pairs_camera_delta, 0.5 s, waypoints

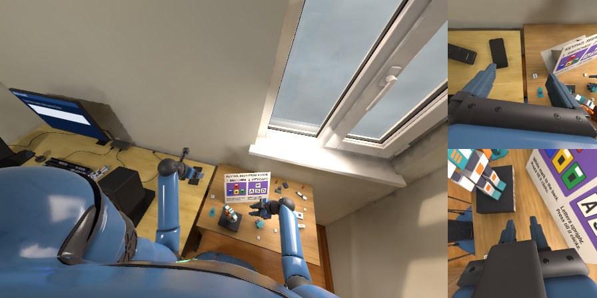R 163 355 860, -58 40 71, 25 -74 63, 30. L -159 118 785, 25 20 95, 88 36 -31, 94. Base. Camera 1711, 0 -65 -76

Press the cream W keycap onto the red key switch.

R: position x=+24 y=+8 z=+33 rotation rx=-1.1 ry=+0.7 rz=-5.4 | L: position x=+0 y=+0 z=+1 | base forward=+0 left=+0 turn_left=+0.0
